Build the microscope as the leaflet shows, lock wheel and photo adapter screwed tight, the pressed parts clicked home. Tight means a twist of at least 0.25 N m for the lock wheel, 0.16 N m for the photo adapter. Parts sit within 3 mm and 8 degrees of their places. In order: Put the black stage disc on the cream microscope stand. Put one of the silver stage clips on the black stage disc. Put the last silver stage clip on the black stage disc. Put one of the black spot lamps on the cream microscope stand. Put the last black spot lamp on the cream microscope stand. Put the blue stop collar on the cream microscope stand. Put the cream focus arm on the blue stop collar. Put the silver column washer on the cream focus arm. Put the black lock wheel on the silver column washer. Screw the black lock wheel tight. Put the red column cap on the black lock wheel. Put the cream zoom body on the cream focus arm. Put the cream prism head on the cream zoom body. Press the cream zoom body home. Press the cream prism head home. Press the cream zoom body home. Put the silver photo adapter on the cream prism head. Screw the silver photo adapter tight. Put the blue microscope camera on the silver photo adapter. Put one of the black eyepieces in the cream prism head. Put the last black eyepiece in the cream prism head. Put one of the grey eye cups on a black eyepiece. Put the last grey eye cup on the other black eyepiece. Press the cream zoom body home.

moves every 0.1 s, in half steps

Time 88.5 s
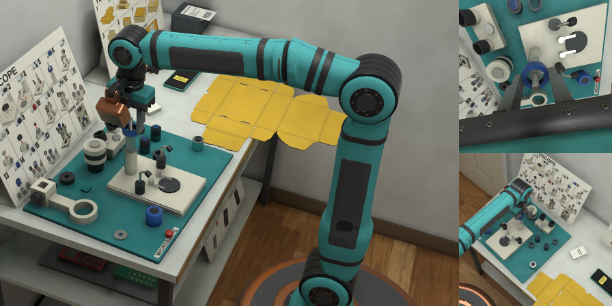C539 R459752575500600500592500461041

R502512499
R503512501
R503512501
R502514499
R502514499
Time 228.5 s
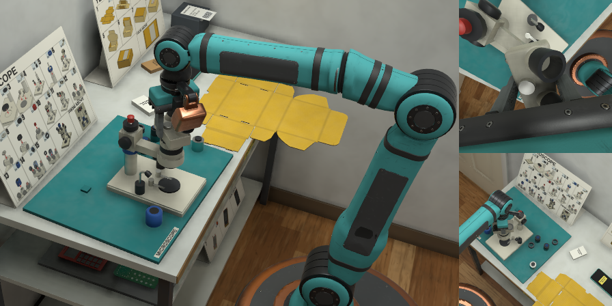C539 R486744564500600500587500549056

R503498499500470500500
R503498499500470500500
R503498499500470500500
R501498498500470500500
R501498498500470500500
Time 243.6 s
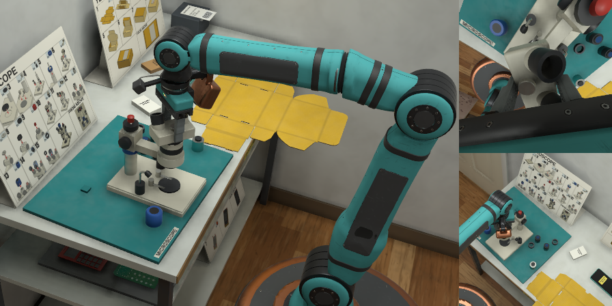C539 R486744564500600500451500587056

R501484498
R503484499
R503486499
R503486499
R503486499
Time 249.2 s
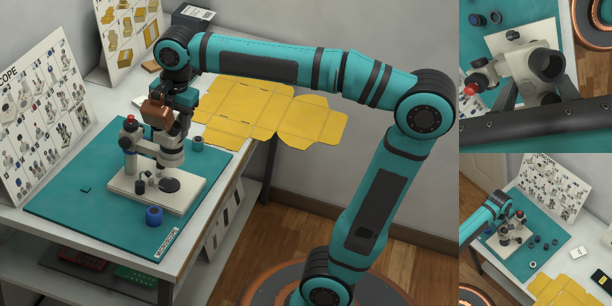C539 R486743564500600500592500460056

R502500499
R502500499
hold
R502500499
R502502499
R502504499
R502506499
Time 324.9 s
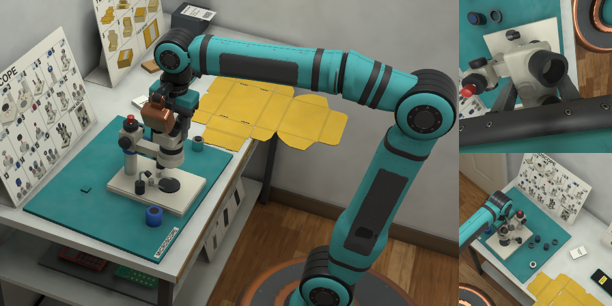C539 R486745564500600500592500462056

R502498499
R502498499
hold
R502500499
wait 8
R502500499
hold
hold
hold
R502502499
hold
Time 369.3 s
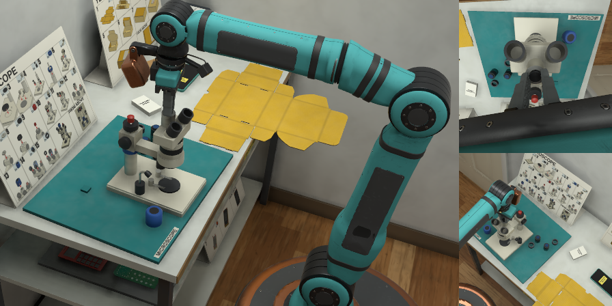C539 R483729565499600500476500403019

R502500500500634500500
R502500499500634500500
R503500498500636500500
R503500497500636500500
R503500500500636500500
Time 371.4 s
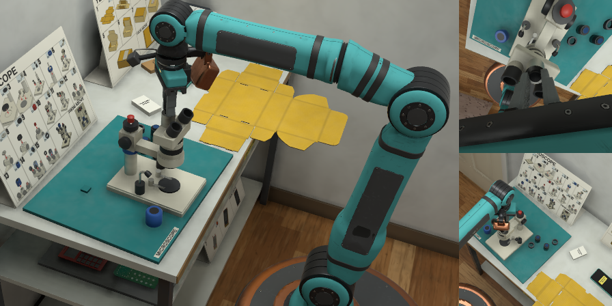C539 R483729565500600500467500594021

R502500501500498500507
R502498501500492500500
R503498499500456500500
R503496499500412500500
R501498498500378500500
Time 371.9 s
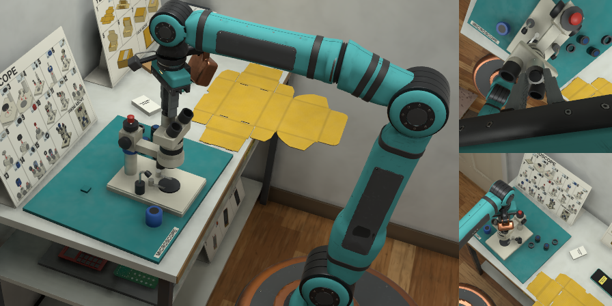C539 R483729565501600500441500581026

R501498498500362500500
R501498498500358500500
R502498499500358500500
R502496499501358502500
R502498500500358502500
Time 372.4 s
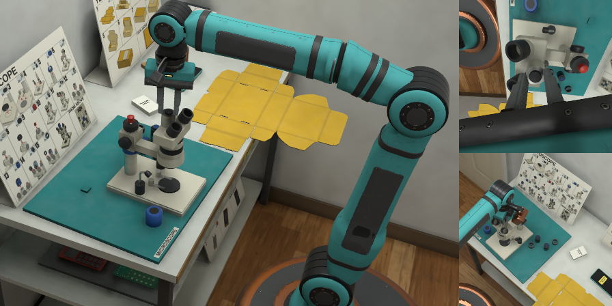C539 R483729565501600500400501495026

R502498500500358502500
R502498500500358500500
R503498499500358500500
R503498499500356500500
R503498500500356500500
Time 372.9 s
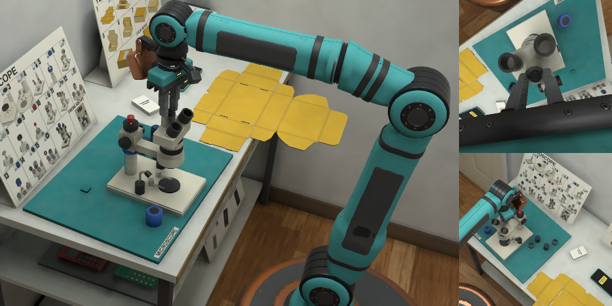C539 R483729565500600501451501413026

R503498500500356500500
R502498499500358500500
R502498500498358500500
R502498500498358500500
R502498500500358500500
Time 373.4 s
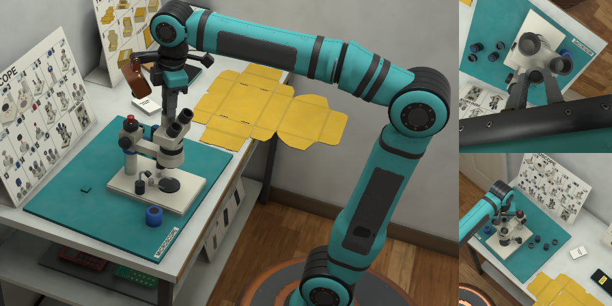C539 R483729565500600500547500412026

R503498499500358500500
R501498498500358500500
R501498499500358500500
R502498499500356500500
R502498499500356500500
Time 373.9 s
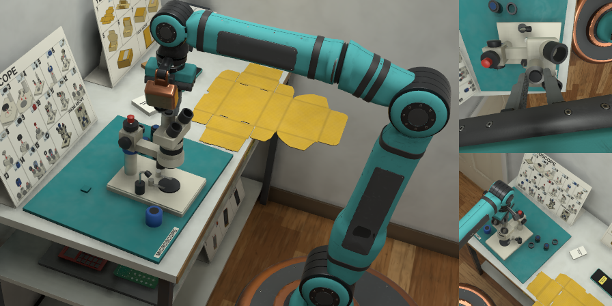C539 R483729565499600500600501493026

R502498500500356500500
R502498500500358500500
R502498499500366500500
R503496499501402498500
hold
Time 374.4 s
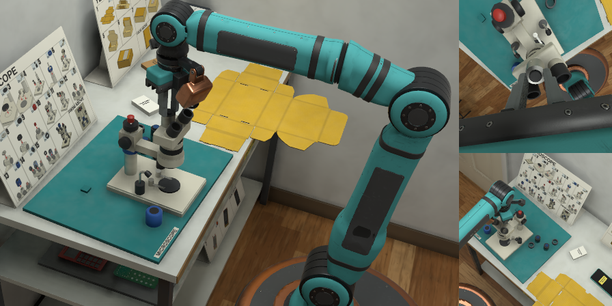C539 R483729565500600500568500573026

hold
R501498499500494500500
hold
R503498500500500500474
hold
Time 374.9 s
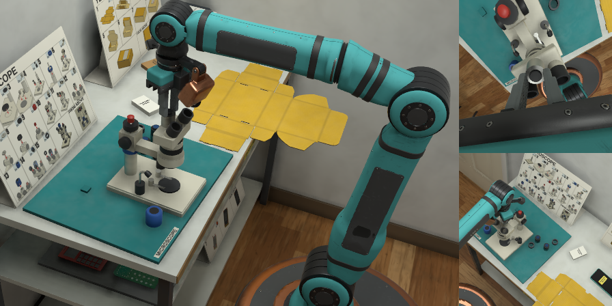C539 R483729565500600500565500576019

hold
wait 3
R502498499500516500500
R502498499500536500500
R502498499500570500500
R501498499500600500500
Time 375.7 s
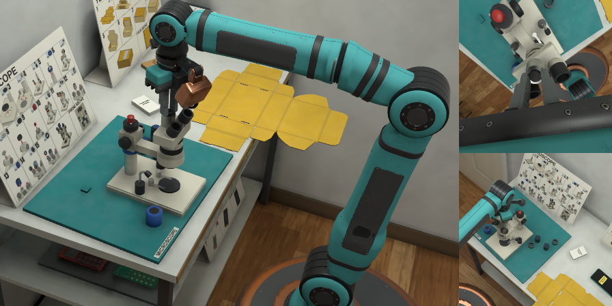C539 R483729565500600500577500564019

R503498500500622500500
R502498501500632500500
R502498501500634500500
R502498500500634500500
R502498500502634500500
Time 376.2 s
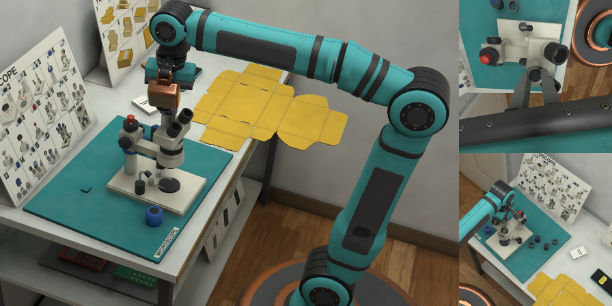C539 R483729565500600499598500481019

R502498500502636500500
R503498501500636500500
R503498501500636500500
R503498500500634500500
R503500500500634500500
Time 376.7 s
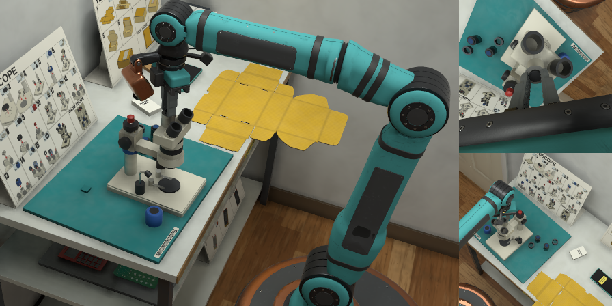C539 R483729565500600500541500409019

R503500499500634500500
R502500499500636500500
R504498498500636500500
R504498499500636500500
R504500499500634500500
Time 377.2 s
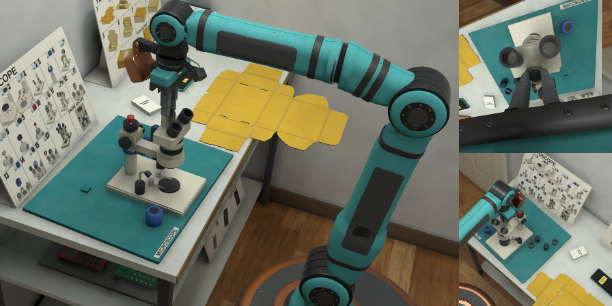C539 R483729565499600500449500414019

R503500498500634500500
R503500497499636499500
R503500500498636499500
R503500499499636497500
R502500499501634498500
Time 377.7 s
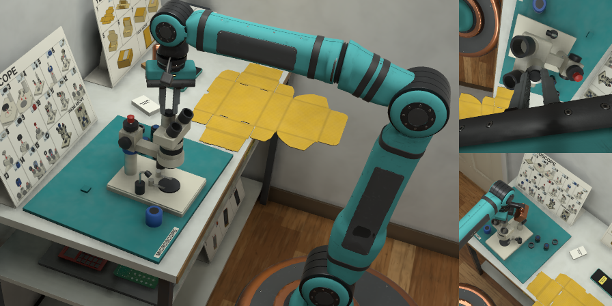C539 R483729565500600500400500492019

R502500498500634498500
R502500498500634500500
R501500498500636500500
R502500499500632500500
R502500499500608500500
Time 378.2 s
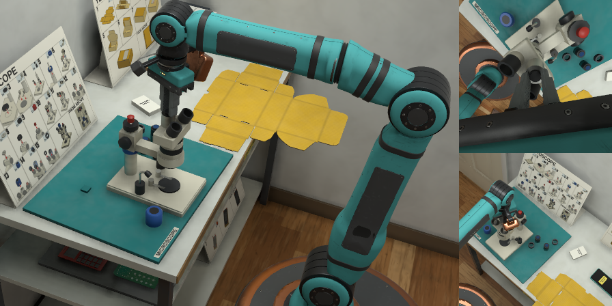C539 R483729565500600500435500576019

R501500498500580500500
R501500498500546500500
hold
hold
hold
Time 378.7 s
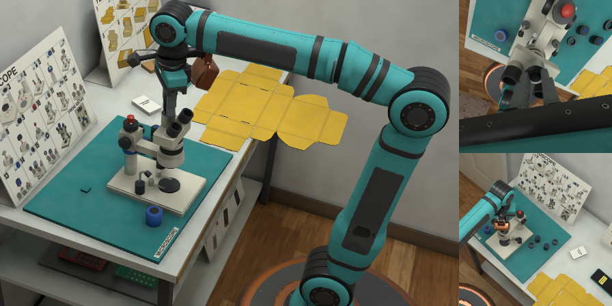C539 R483729565500600500466500594019

hold
hold
R503500499500500500515
R503500499500500500507
R503498499500492500500
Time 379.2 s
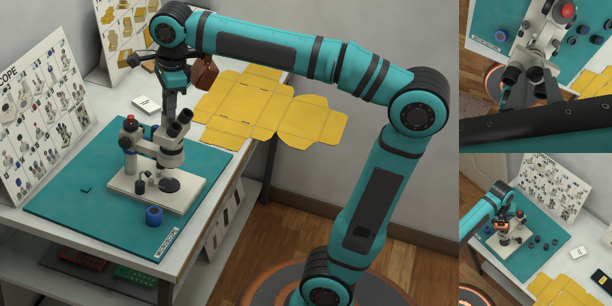C539 R483729565501600500467500594026

R503496499500458500500
R500496500500416500500
R500498500500386500500
R501498498500370500500
R503498500500366500500
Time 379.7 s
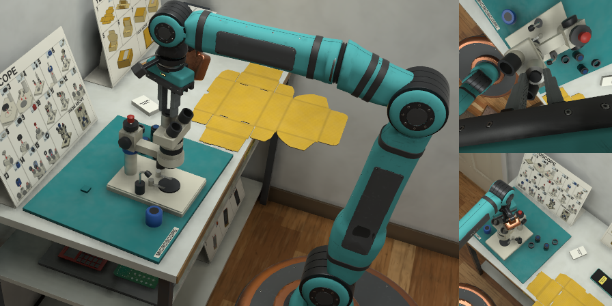C539 R483729565501600500417500556026

R502498499500366500500
R502498499500366500500
R502498499500366500500
R502498500500364500500
R502498500500364500500
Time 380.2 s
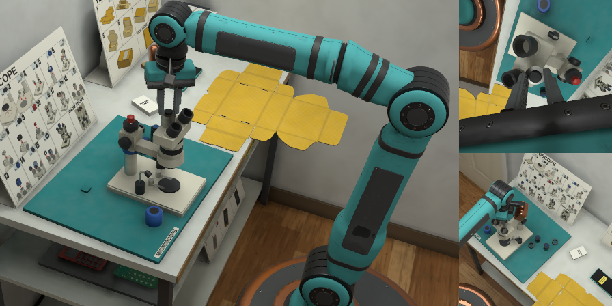C539 R483729565501600501406501465026

R502498499499364502500
R503498499499366502500
R503498500499366502500
R503498500500366500500
R503498501500366500500
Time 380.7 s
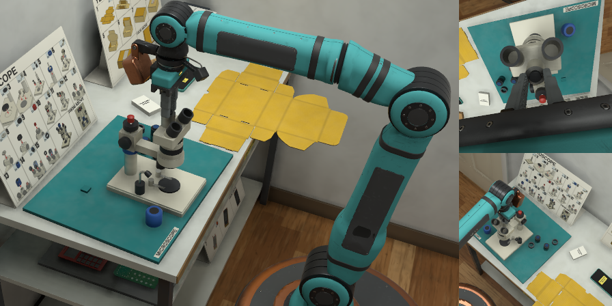C539 R483729565500600500474500403026

R502498499500366500500
R502496500500366500500
R502498500500364500500
R502498500500364500500
R502498501500364500500
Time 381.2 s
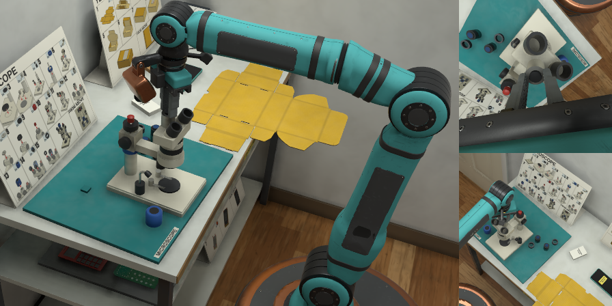C539 R483729565500600500564501423026

R501498498500366500500
R501498499500372500500
R502498499500408500500
R502498499499448498500
hold
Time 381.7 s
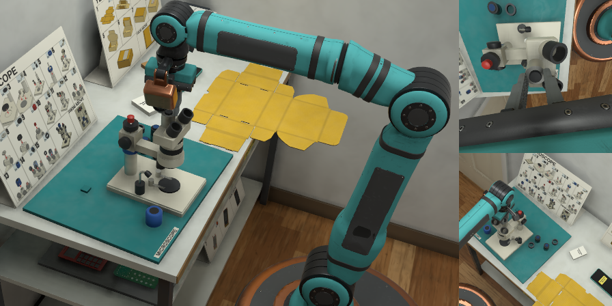C539 R483729565500600500598500481026

hold
R502498500500500500500
R502498500500500500474
hold
hold
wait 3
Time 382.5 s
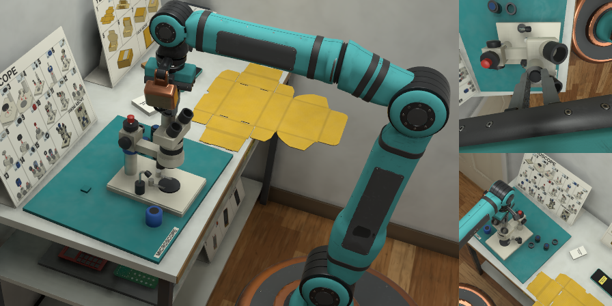C539 R483729565500600500598500482019

R502498500500516500500
R502500500500534500500
R504502499500560500500
R504504499500578500500
R502504499500592500500
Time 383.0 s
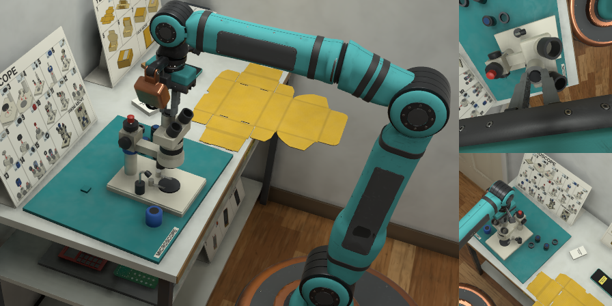C539 R483729565500600500587500451019

R502506499500596500500
R503506501500588500500
R503506500500574500500
R503506500500556500500
R503506500500540500500
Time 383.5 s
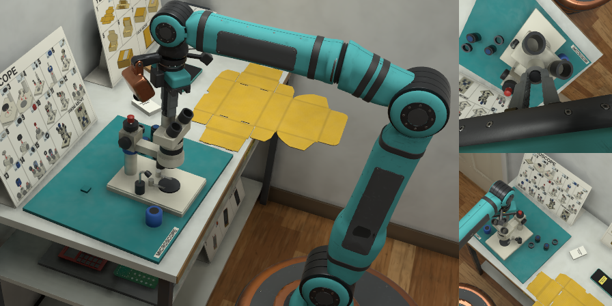C539 R483729565500600500550500413019

R503506499500532500500
R503506499500526500500
R503506499500526500500
R503506499500524500500
R503506499500526500500
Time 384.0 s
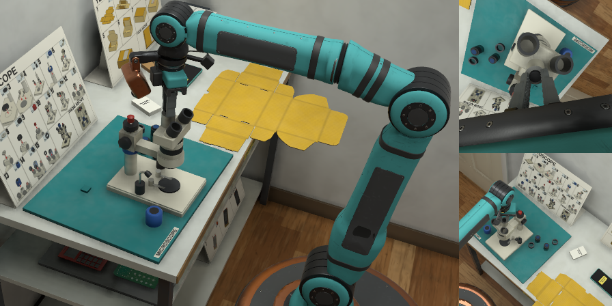C539 R483729565500600500533500405019

R503506499500524500500
R503506499500524500500
R502506499500524500500
R502506499500526500500
R502506498500526500500
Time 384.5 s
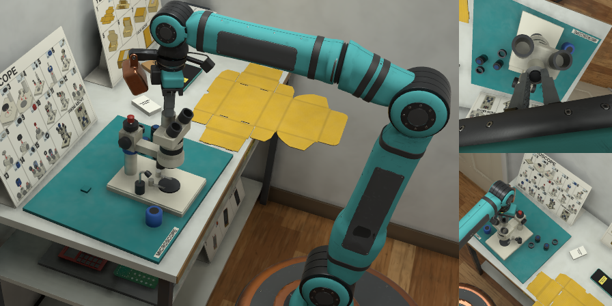C539 R483729565499600500516500401019

R502506498500526500500
R502506498500524500500
R502506498500524500500
R502506498500524500500
R502506500500524500500
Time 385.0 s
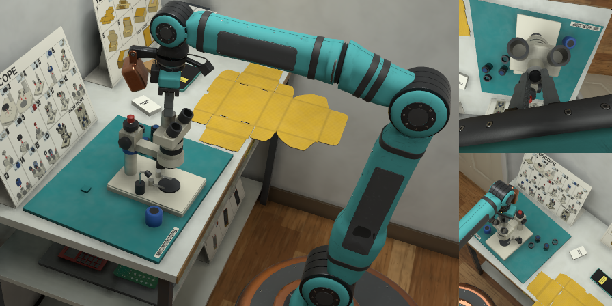C539 R483729565499600500498500400019

R504506500500526500500
R504506500500526500500
R502506500500526500500
R502506500500524500500
R502506500500524498500
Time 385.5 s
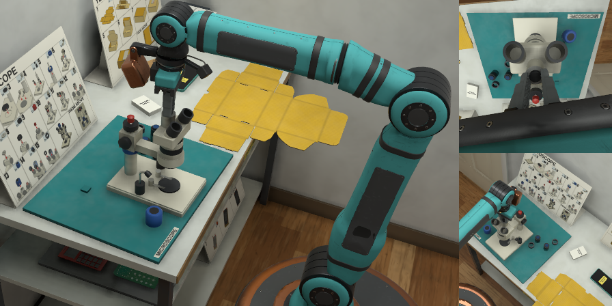C539 R483729565499600500481500402019

R502506500500524500500
R502506500500524500500
R504506499500524500500
R504506499500526500500
R504506499500526500500
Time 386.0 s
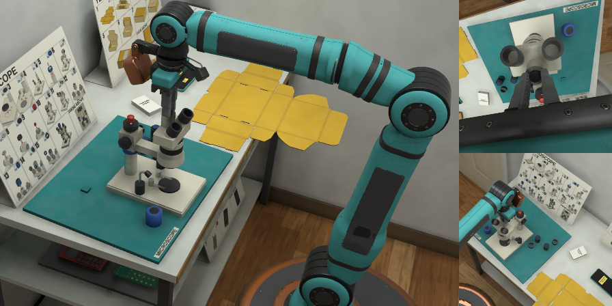C539 R483729565499600500464500407019

R504506499499526498500
R504506498499524498500
R504506498499524498500
R504506498500524500500
R504506498500524500500
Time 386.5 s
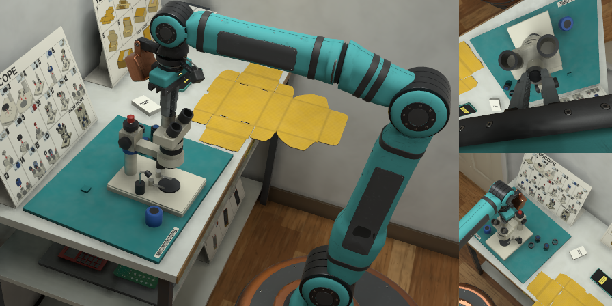C539 R483729565499600500449500414019

R503506498500524500500
R503506498499526498500
R503506498499526498500
R504506499499526498500
R504506499500524500500
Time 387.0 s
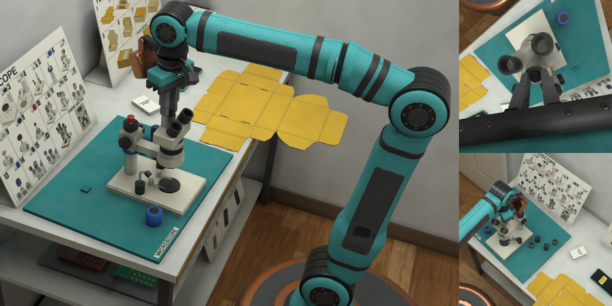C539 R483729565500600500434500425019

R504506499500524500500
R503506500500524500500
R503504500499524499500
R503506500499526499500
R503506500500526500500
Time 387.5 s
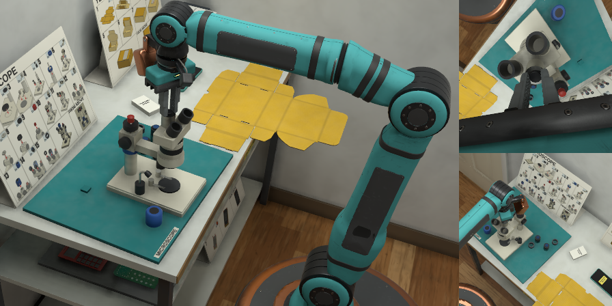C539 R483729565500600500422500437019

R503506500501526498500
R503506500501524498500
R503506500500524500500
R503506499500524500500
R503506499500524500500
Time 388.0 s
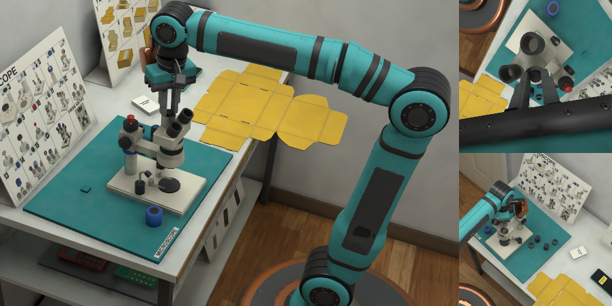C539 R483729565500600500413500451019

R503506499500526500500
R503506499500526500500
R503506499500526500500
R503506499500524500500
R503506499500524500500
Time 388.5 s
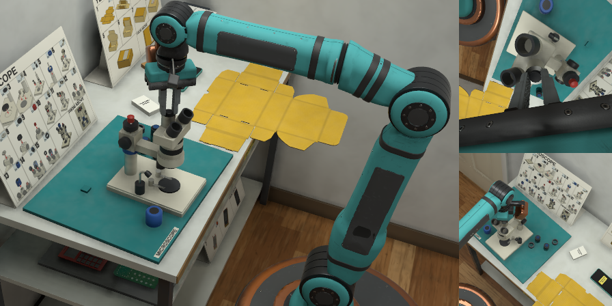C539 R483729565500600500405500468019

R503506499500524500500
R503506499500524500500
R502506499500524500500
R502506499500524500500
R502506498500520500500
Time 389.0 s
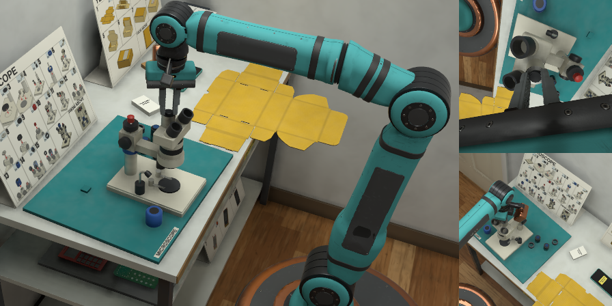C539 R483729565500600501401500484019

R502506498500516498500
R502506498500512498500
R502498500500496500500
hold
hold
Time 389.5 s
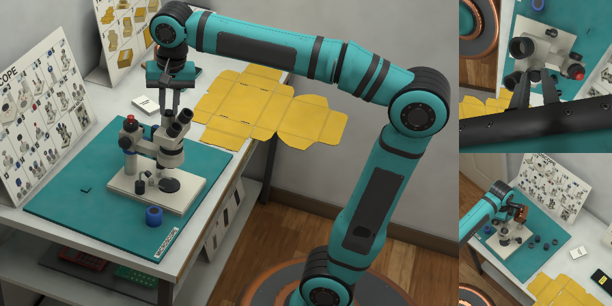C539 R483729565500600501401500486019

R502498498
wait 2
R502500498
hold
R502502498
R502504498
hold
R502506498
R502508498
hold
R502508498500502500500
R502510498500504500500
R502510498500506500500
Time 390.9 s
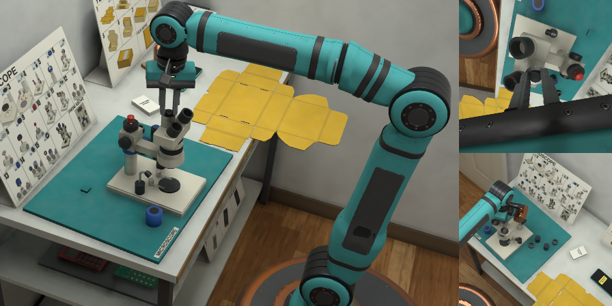C539 R483729565499600501401500486019

R502508498500506500500
hold
hold
hold
R502508498498504500500
hold
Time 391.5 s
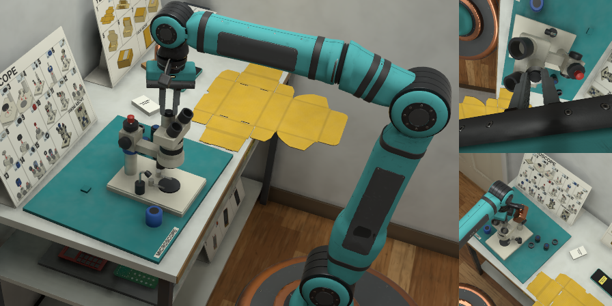C539 R483729565499600501401499488019

R502508500500506500500
R502508500500506500500
hold
hold
hold
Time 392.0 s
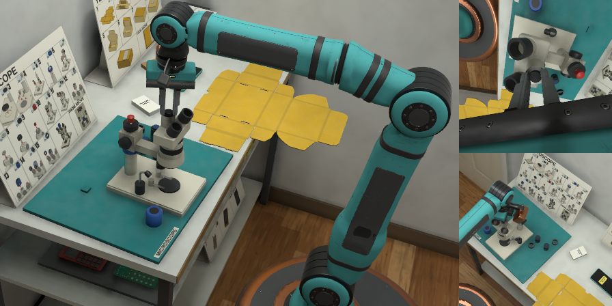C539 R483730565499600501400499491019

R502508498500504498500
hold
R502508498500506500500
R502508500500506500500
hold
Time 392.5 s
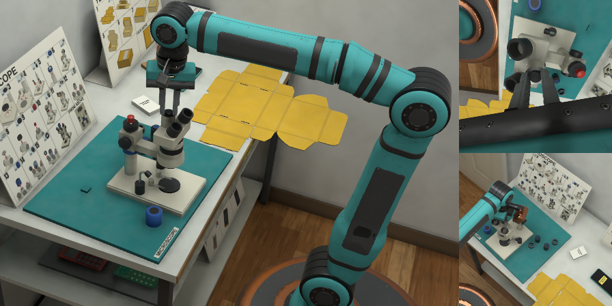C539 R483730565499600501400499493019

hold
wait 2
R502508498500504500500
R502508498500506500500
hold
hold
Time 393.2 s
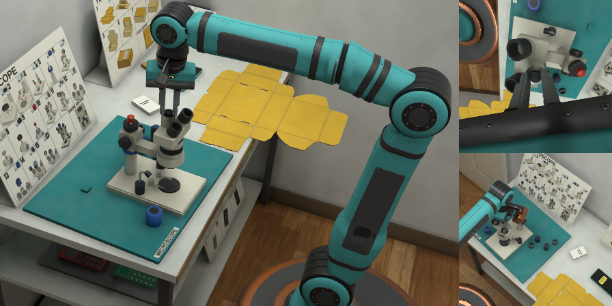C539 R483730565499600501400499495019

hold
hold
R502508500498504498500
R502508498498506498500
hold
R502508498500506500500
